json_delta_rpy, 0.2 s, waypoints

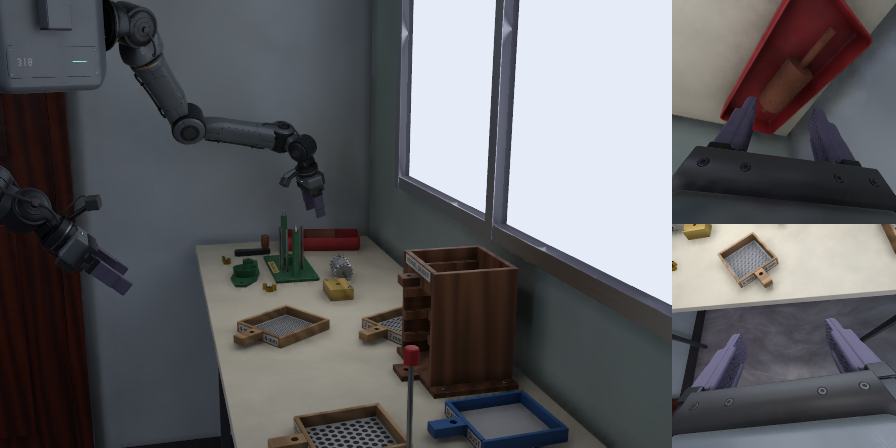R 503 -148 990, 39 63 -67, 85 -52 0, 94. L 194 783 925, -2 30 -95, -91 38 13, 63. Base. Camera 1643 -921 1408, -61 76 -23, 78 63 0

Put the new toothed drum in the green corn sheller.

{"right": {"position": {"x": -0.4, "y": 0.0, "z": -0.6}}, "left": {"position": {"x": 14.1, "y": -4.0, "z": 10.9}, "rotation": {"roll": 0.2, "pitch": -2.2, "yaw": 9.2}}, "base": {"forward": 0.2, "left": -0.5, "turn_left": 0.0}}
